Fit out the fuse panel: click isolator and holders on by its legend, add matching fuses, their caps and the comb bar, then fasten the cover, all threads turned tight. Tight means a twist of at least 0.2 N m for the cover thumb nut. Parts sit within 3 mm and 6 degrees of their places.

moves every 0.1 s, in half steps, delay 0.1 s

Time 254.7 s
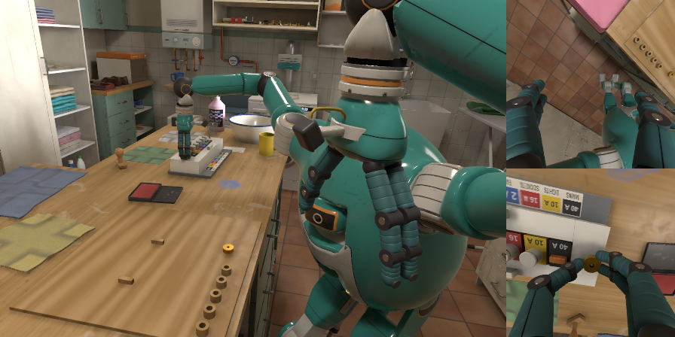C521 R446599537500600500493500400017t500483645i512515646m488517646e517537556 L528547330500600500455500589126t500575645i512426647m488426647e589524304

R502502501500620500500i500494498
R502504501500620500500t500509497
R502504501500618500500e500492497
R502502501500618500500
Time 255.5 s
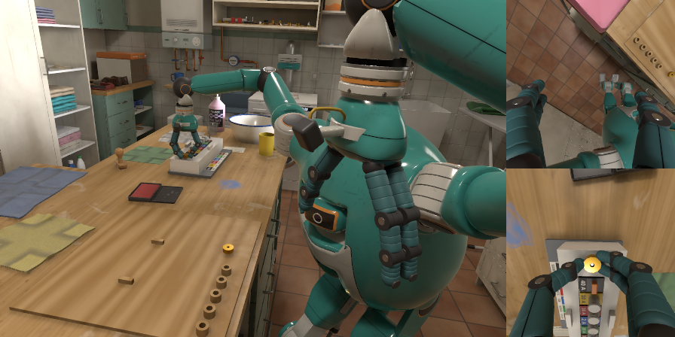C521 R446599536500600500403500523017t500483645i512516646m488517647e517533555 L528548330500600500455500589126t500575645i512426647m488426647e589524304

R502502501500618500500e501490496
R502504501501618498500
R502504501501618498500
R502504501500618500500e501490496
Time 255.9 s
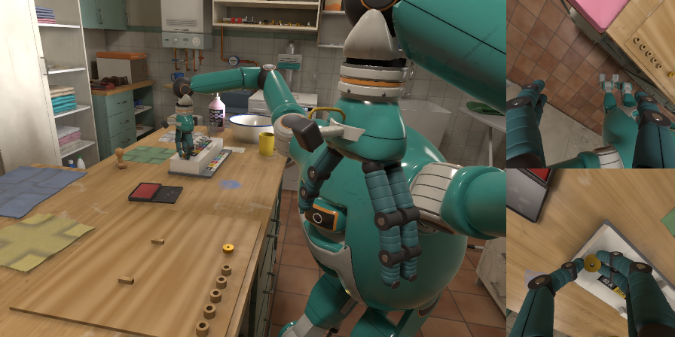C521 R445599536500600500456500590017t500483645i512516646m488517647e517531554 L528548330500600500455500589126t500575645i512426647m488426647e589524304

R503504500500620500500
R503502500500620500500
R503502500501618498500e499490494
R503504500501616498500
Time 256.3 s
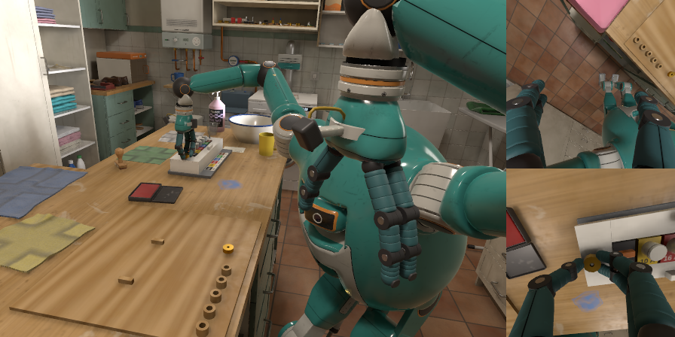C521 R445599536499600500540501592017t500483645i512516646m488517646e516528553 L528547330500600500455500589126t500575645i512426647m488426647e589524304

R503504500500584500500
R503502500500538500500
hold
R504504498
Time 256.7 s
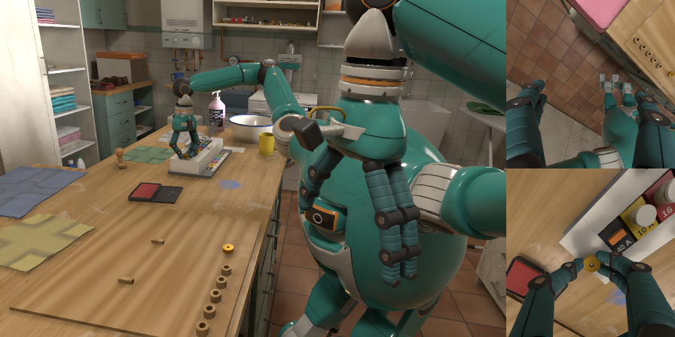C521 R445599536499600500579501562017t500482645i512515646m488517646e516527552 L528547330500600500455500589126t500575645i512426647m488426647e589524304

R500500500500500500500
hold
hold
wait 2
R503502500500494500500t500505498i500497499m500495498
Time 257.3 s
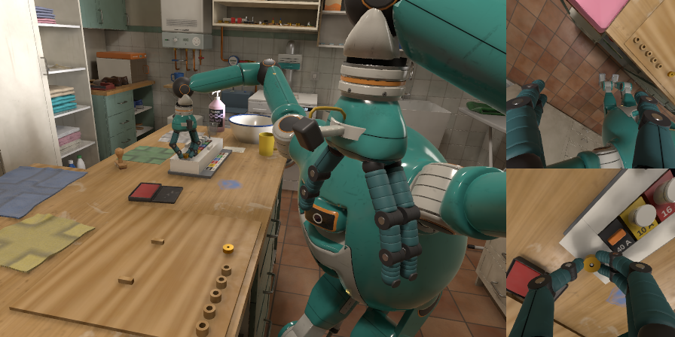C521 R445599536499600500579501562017t500483645i512515646m488517646e516527552 L528547330500600500455500589126t500575645i512426647m488426647e589524304

R504500498498480499500t500499500i500499500m500499500
R504496498500442497500t500499500i500502500m500502500
R504490498500404497500t500498500i500503500m500503500
R504486498500386500500t500498500i500503500m500504500e504514508
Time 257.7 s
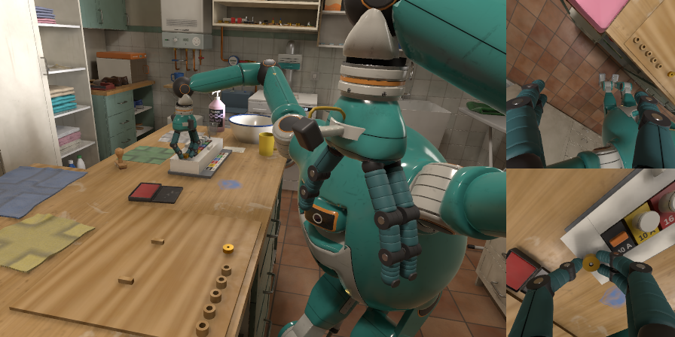C521 R445598536500600500565500576020t500480646i512517646m488517646e516527552 L528547330500600500455500589126t500575645i512426647m488426647e589524304

R503486500499384502500e506516509
R502494501500384500500e502514507
R502498501500382500500i500501500
R500500500498382499500i500501500
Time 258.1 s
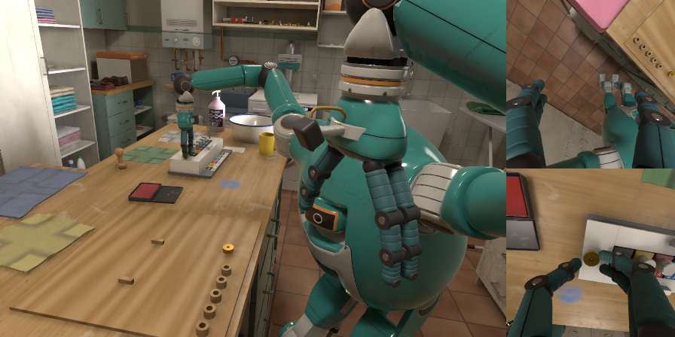C521 R446596536500600500486500599025t500478646i512519646m488521646e517530554 L528547330500600500455500589126t500575645i512426647m488426647e589524304

R502500501498384499500i500501500e498514506
R500500503500382500500
R499500502500382500500
R499500502500382500500
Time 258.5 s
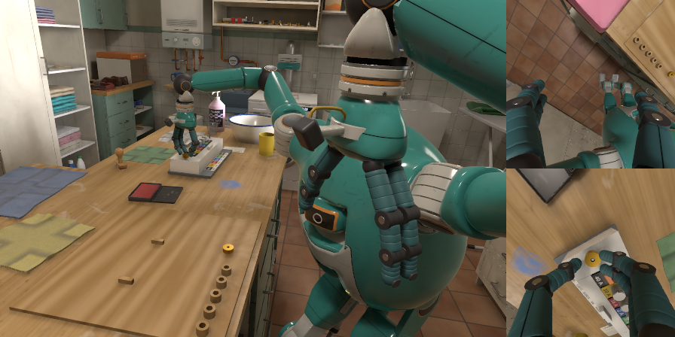C521 R446596536500600500415500553025t500478646i512520647m488521646e517532555 L528547330500600500455500589126t500575645i512426647m488426647e589524304

R499500502500384500500e499514504
R500500503500384500500
R502500501500382500500
R499498502500382500500e499512504
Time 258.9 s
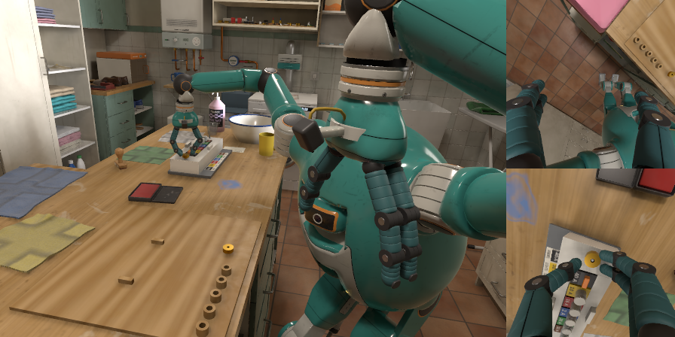C521 R446596537500600500405500470026t500478646i512521647m488521646e517534555 L528548330500600500455500589126t500575645i512426647m488426647e589524304

R499500502501382498500
R497500500501382498500
R498500499498384499500e498510503
R497502500498384499500
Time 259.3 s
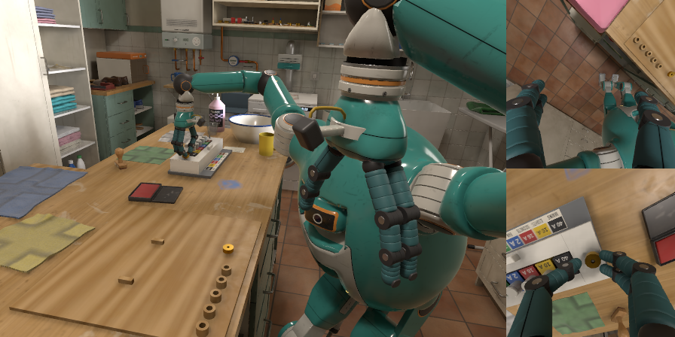C521 R446596537500600501461501408026t500478646i512521647m488521646e517536556 L528547330500600500455500589126t500575645i512426647m488426647e589524304

R497506500500382500500
R498508499500382500500e498512503
R498510499500384500500e498514503
R498510499500384500500e498510503
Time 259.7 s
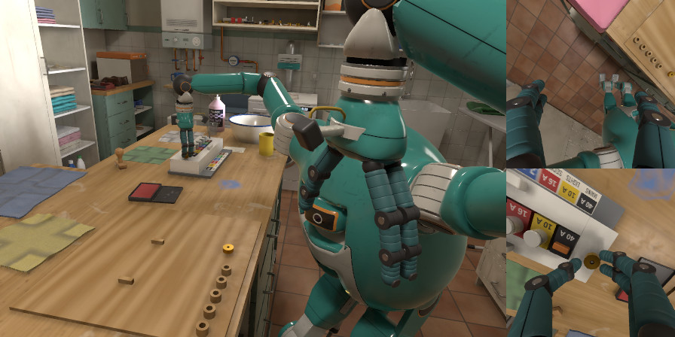C521 R445597537500600500545500411026t500478646i512521647m488521646e517538557 L528547330500600500455500589126t500575645i512426647m488426647e589524304

R500510500500382500500e499508502
R500506497500382500500e499508502
R501504498500390500500
R500498500500430500500
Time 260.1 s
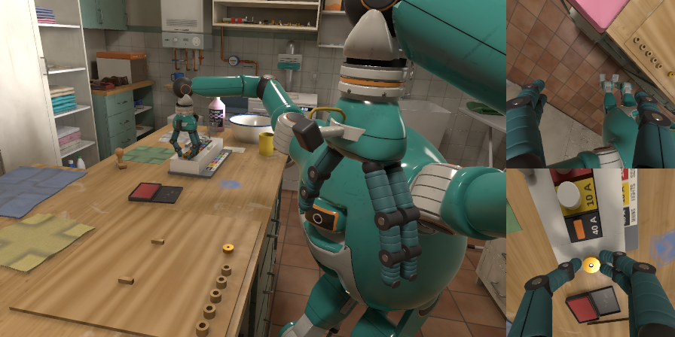C521 R445599536500600500597500476026t500478646i512521647m488521646e516540557 L528548330500600500455500589126t500575645i512426647m488426647e589524304

R500500500
hold
hold
R500500500500504500500t500505500i500496500m500496500
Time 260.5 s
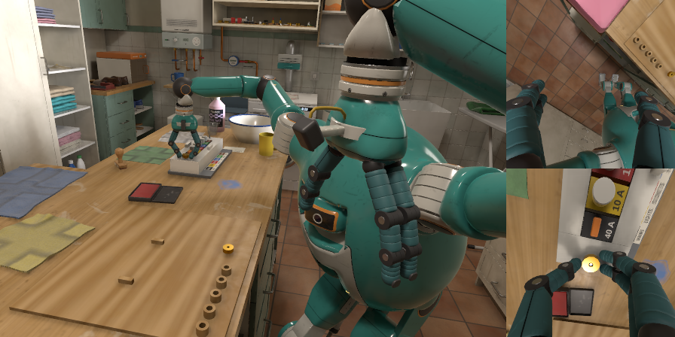C521 R445599536500600500600500507026t500478646i512521647m488521646e516541557 L528547330500600500455500589126t500575645i512426647m488426647e589524304

R500500500500506500500t500506500i500495500m500495500
R500500500500508500500t500506499i500495500
R500500500500512500500t500500499i500495500m500495500
R502500501500524500500t500503499i500499500m500499500
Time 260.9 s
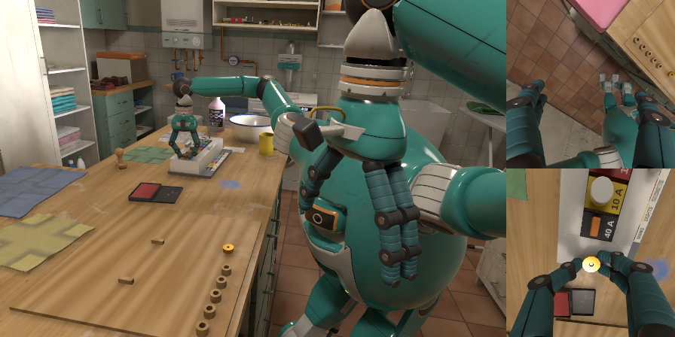C521 R445599536500600500600500503019t500481646i512517647m488517647e516540557 L528547330500600500455500589126t500575645i512426647m488426647e589524304

R502500501500542500500t500507498i500497499m500497499
R499500502500570500500t500511497i500496498m500495498e500500500
R499500502500598500500t500513495i500494497m500492497
R502500501500610500500
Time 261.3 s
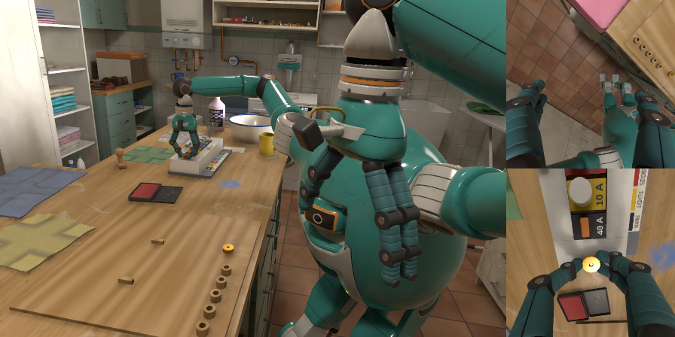C521 R445599536500600500596500472017t500482646i512516647m488517647e516540557 L528547330500600500455500589126t500575645i512426647m488426647e589524304

R502500501500614500500t500511496i500493498m500491497e503494500
R502500501500614500500
R502500501502614501500
R503500500502614501500
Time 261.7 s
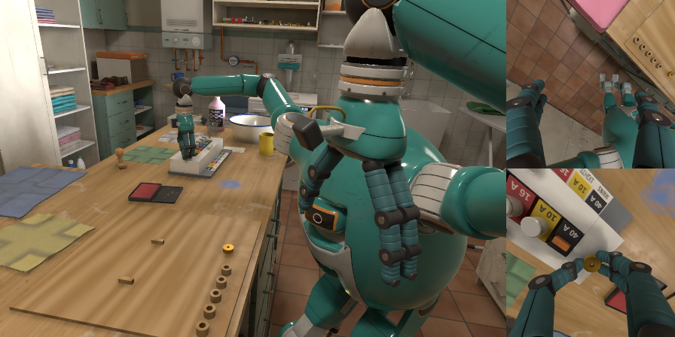C521 R445599537500600500544500410016t500483645i512515646m488517647e516538557 L528547330500600500455500589126t500575645i512426647m488426647e589524304

R503500500500614500500e503496500
R503500500500612500500
R502500501500612500500
R503500500500614500500
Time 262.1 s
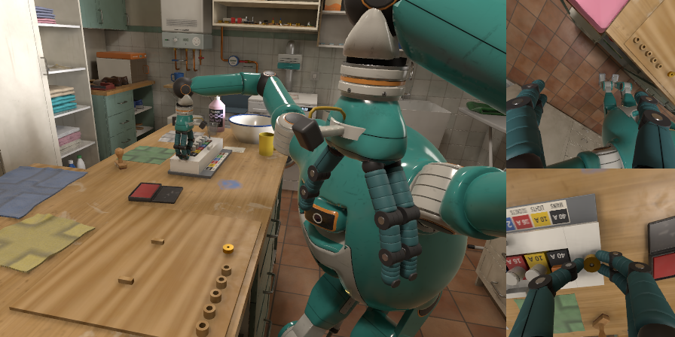C521 R446599537500600500463500407016t500483646i512515646m488517647e517537556 L528547330500600500455500589126t500575645i512426647m488426647e589524304

R503500500500614500500e501494498
R503500500500614500500
R503502500500614500500
R501502498502614501500e501490496
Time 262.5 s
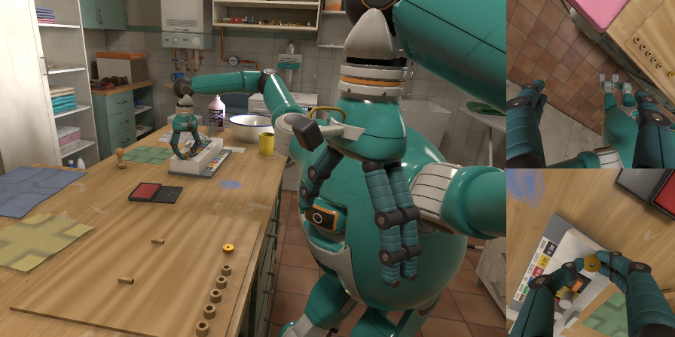C521 R446599536500600500406500465016t500483646i512516647m488517647e517535556 L528547330500600500455500589126t500575645i512426647m488426647e589524304

R501500498503614500500
R501500498500614500500e500494497
R500502500500614500500
R500502500500614500500
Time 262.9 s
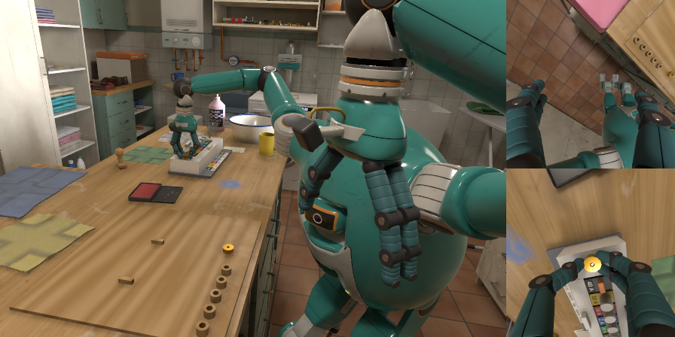C521 R446599536500600500412500547016t500484645i512516647m488517647e517533555 L528547330500600500455500589126t500575645i512426647m488426647e589524304

R500502500500614500500e498492496
R500502500500614500500
R500502500500614500500
R500502500500614500500
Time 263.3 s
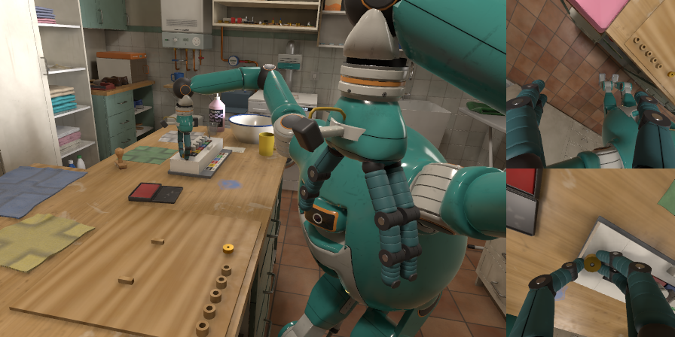C521 R445599536500600500476500597016t500483645i512516647m488517647e517530554 L528548330500600500455500589126t500575645i512426647m488426647e589524304

R500502500500614500500e498492496
R502502501500614500500
R502502501500606500500
R502502501501566498500
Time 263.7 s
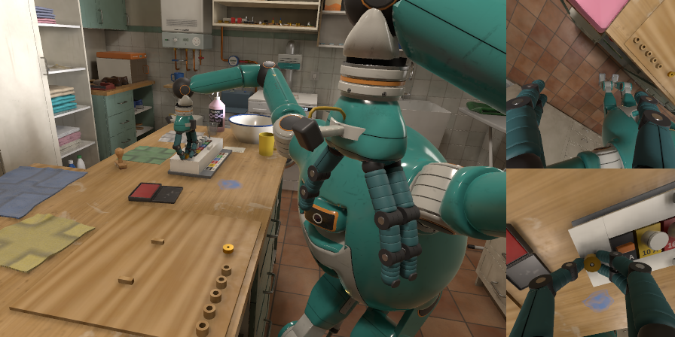C521 R445599536499600500556501583016t500483646i512516647m488516647e516528553 L528547330500600500455500589126t500575645i512426647m488426647e589524304

R503502500501524498500
R503502500
R503502500498500499500
hold
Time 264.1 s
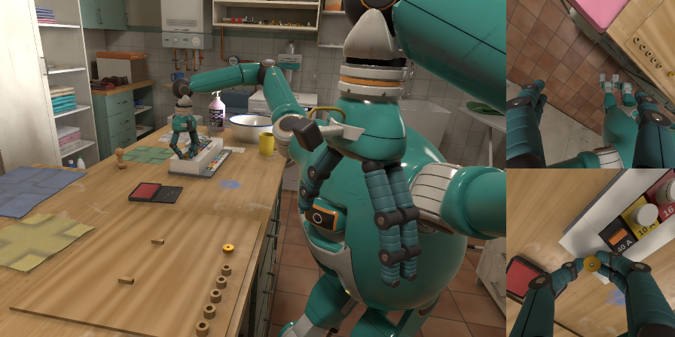C521 R445599536500600500578500563016t500483646i512515646m488516647e516527552 L528547330500600500455500589126t500575645i512426647m488426647e589524304

hold
R500500500500500500500
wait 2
Rt500510497m500491497
Rt500508497i500494498m500492497
R503500500500494500500t500503499i500498499m500497499
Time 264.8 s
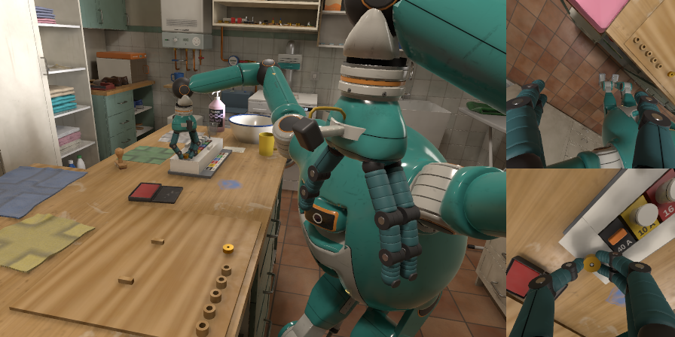C521 R445599536500600500578500562016t500483646i512515646m488516647e516527552 L528547330500600500455500589126t500575645i512426647m488426647e589524304

R503500500500486500500t500499500i500501500m500501500
R503496500500452500500t500499500i500502500m500502500
R503490500500410500500t500498500i500503500m500503500
R503486500500388500500t500497500i500504500m500504500e504514508
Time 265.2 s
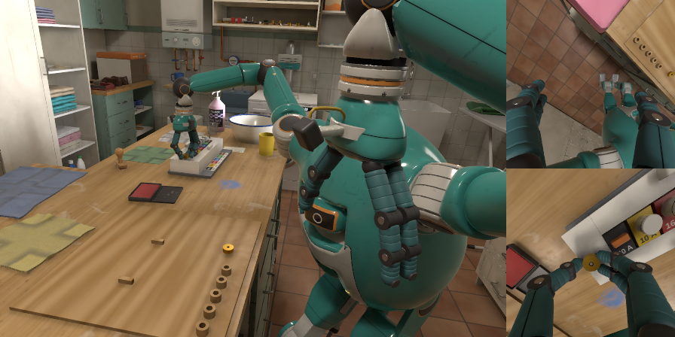C521 R445598536500600500560500580020t500480646i512517647m488518647e516527552 L528547330500600500455500589126t500575645i512426647m488426647e589524304

R501486498500384500500t500498499e503516510
R500492500498384499500e501514506
R502498501498382499500e499512504
R502500501500382500500
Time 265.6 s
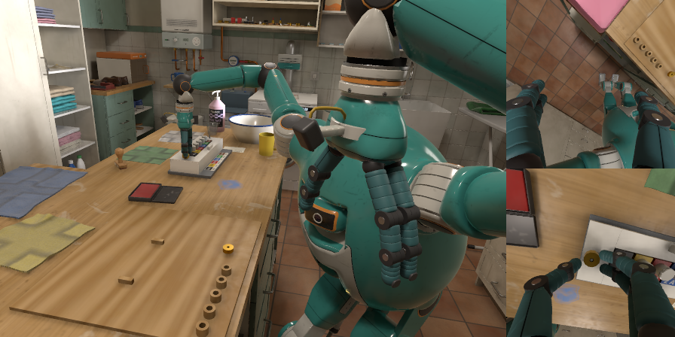C521 R446596536500600500479500598026t500478645i512521647m488521647e517530554 L528548330500600500455500589126t500575645i512426647m488426647e589524304

R502498501500384500500
R502500501500384500500
R499500502500382500500e500516507
R499500502500382500500
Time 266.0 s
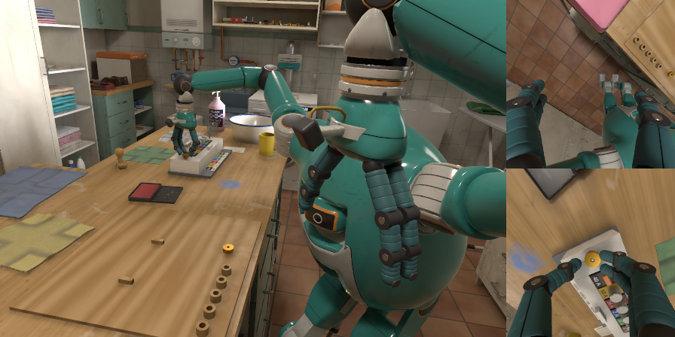C521 R446596536500600500412500548026t500478645i512521647m488521647e517531554 L528547330500600500455500589126t500575645i512426647m488426647e589524304

R499500502500382500500
R500500503500384500500
R500498503498384499500e499514504
R499500502500382497500
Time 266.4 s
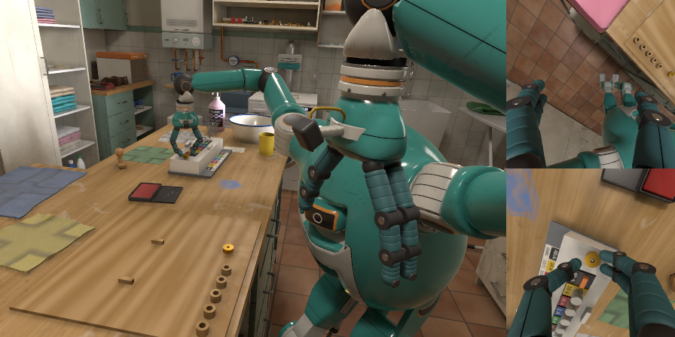C521 R446596537500600500407500464026t500478645i512521647m488521647e517534555 L528547330500600500455500589126t500575645i512426647m488426647e589524304

R497500500501382498500
R497500500500382500500e498510503
R500500500500384500500
R500502500500384500500
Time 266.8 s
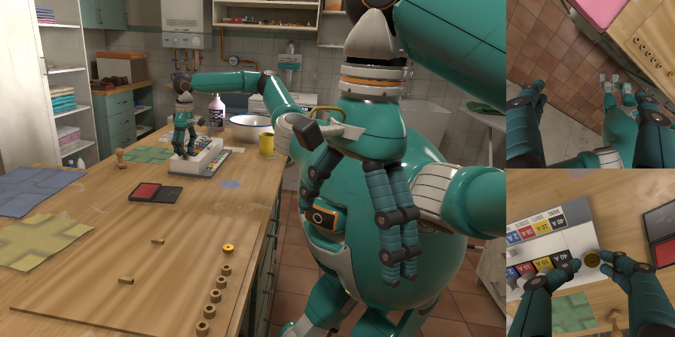C521 R446596537500600500468500405026t500478645i512521647m488521647e517536556 L528547330500600500455500589126t500575645i512426647m488426647e589524304

R497504500500382500500e498512503
R497506500498382499500
R498510499498384499500
R500512497500384500500
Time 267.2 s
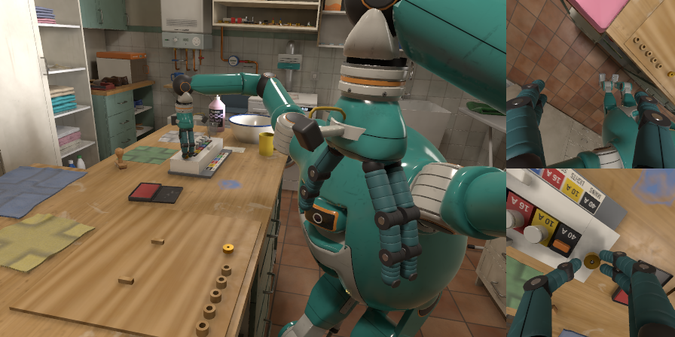C521 R445597537500600500551500414026t500478645i512521647m488521647e516538557 L528547330500600500455500589126t500575645i512426647m488426647e589524304

R500510497500382500500e498512503
R500506497500382500500e498514503
R498504499500386500500
R500502500500422500500
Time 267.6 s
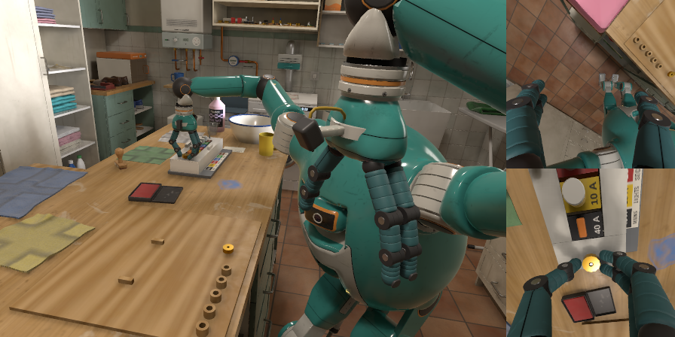C521 R445599536500600500598500482026t500478645i512521647m488521647e516540557 L528548330500600500455500589126t500575645i512426647m488426647e589524304

R500498500500468500500
hold
R500500500500500500500
Rt500502500i500497500m500497500
R500500500500502500500t500505500i500495500m500495500
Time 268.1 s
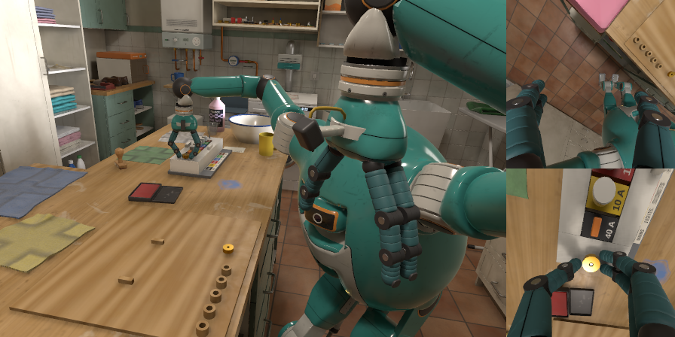C521 R445599536500600500600500507026t500478645i512521647m488521647e516540557 L528547330500600500455500589126t500575645i512426647m488426647e589524304

R500500500500506500500i500495500m500495500
R500500500500508500500t500502500i500495500m500494500
R500500500500512500500t500499500i500495500m500499500
R500500500500522500500t500503499i500498499m500498499
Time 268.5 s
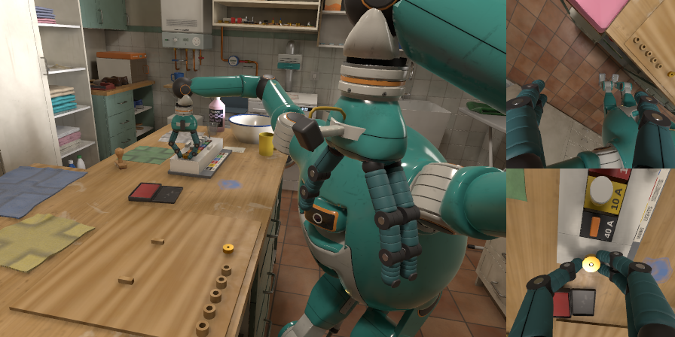C521 R445599536500600500600500503019t500480646i512516647m488517647e516540557 L528547330500600500455500589126t500575645i512426647m488426647e589524304

R500500500500536500500t500508497i500497498m500495498
R499500502500564500500t500512496i500495497m500492497e500502500
R499500502500594500500
R502500501502608501500i500494498m500492497
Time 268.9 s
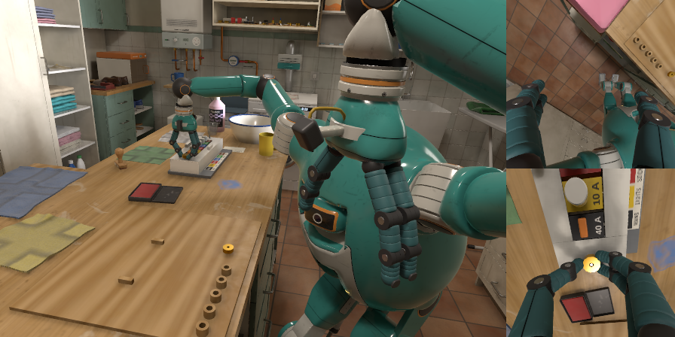C521 R445599536500600500594500466016t500483645i512515646m488516647e516540557 L528548330500600500455500589126t500575645i512426647m488426647e589524304

R502500501502612501500i500493498e503494500
R502500501500614500500t500508497
R502500501500614500500
R502500501500614500500
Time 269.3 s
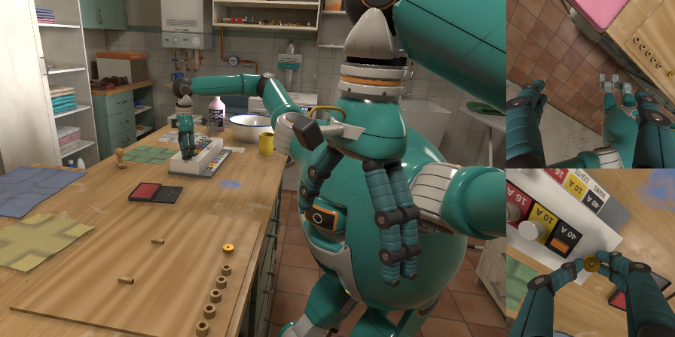C521 R445599537500600500538500408016t500483645i512515646m488516646e516538557 L528547330500600500455500589126t500575645i512426647m488426647e589524304

R502500501502614501500e503496500
R502500501502614501500
R503500500500614500500
R503500500500614500500
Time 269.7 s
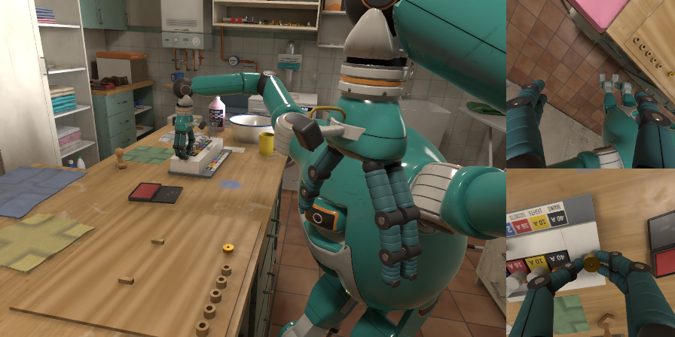C521 R446599537500600500457500410016t500483645i512515646m488516646e517537556 L528547330500600500455500589126t500575645i512426647m488426647e589524304

R503502500500614500500e506494499
R503500500500614500500
R503500500500614500500
R503502500500614500500e504492498
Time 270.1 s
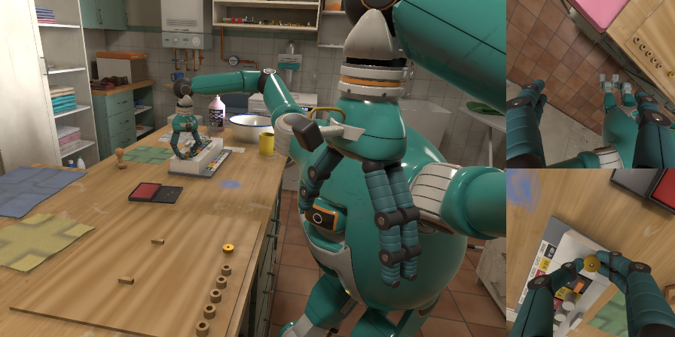C521 R446599536500600500404500472016t500483645i512515646m488516646e517535556 L528548330500600500455500589126t500575645i512426647m488426647e589524304

R503502500500612500500
R501502498500612500500
R501502498501614498500e498492496
R501502498501614498500
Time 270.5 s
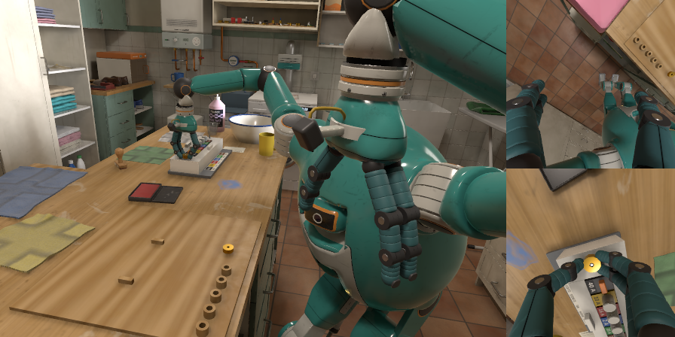C521 R446599536500600500415500552016t500483645i512515646m488516646e517532555 L528547330500600500455500589126t500575645i512426647m488426647e589524304

R501502498500614500500
R501502498500614500500
R501502498500614500500e500492497
R501502498500614500500
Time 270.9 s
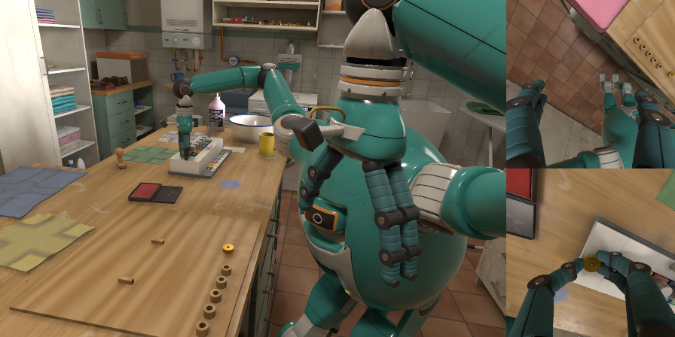C521 R445599536500600500482500598016t500483645i512515646m488516646e517530554 L528547330500600500455500589126t500575645i512426647m488426647e589524304

R501502498500614500500
R501502498501614498500e496490495
R500502500501610498500
R501502498500574500500
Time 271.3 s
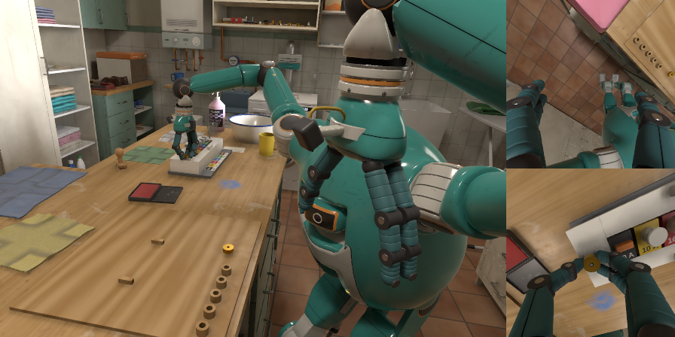C521 R445599536500600500561500579016t500483645i512515646m488515646e516528553 L528547330500600500455500589126t500575645i512426647m488426647e589524304

R501502498500532500500
hold
hold
R501502498498492499500t500507497i500494498m500494498
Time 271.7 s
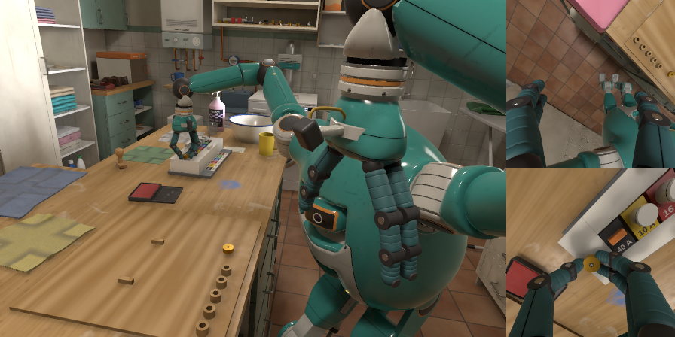C521 R445599536500600500578500562016t500483645i512515646m488515646e516527552 L528547330500600500455500589126t500575645i512426647m488426647e589524304

R503500500498480499500t500503499i500498499m500498499
R504494498500442500500t500499500i500501500m500501500
R502488497500404500500t500498500i500502500m500502500e505512506
R502486497500386500500t500498500i500503500m500503500e504516508
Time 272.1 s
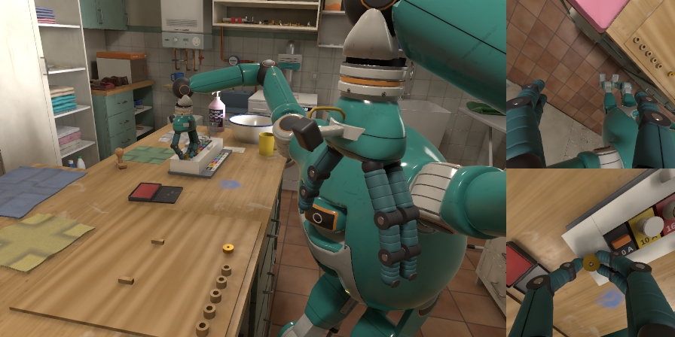C521 R445599536500600500557500582019t500481645i512517647m488516646e516527552 L528547330500600500455500589126t500575645i512426647m488426647e589524304

R501486498498382499500t500498500m500503500e504514508
R502492501498382499500t500499500e502512507
R502498501500382500500e502512507
R502500501500382500500i500502500m500501500
